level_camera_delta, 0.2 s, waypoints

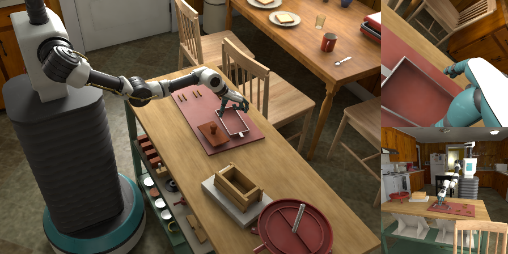R 198 1170 1309, 6 98 -18, 94 0 33, 96, tips 15 -12 123, 24 105 125, 7 106 125, -10 40 66, -22 39 59. Base. Camera 1244, 0 69 72, 100 -1 0

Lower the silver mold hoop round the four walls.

R499508501500499500500t500501500i500501500m499500499r500500500l500500500 B500500500
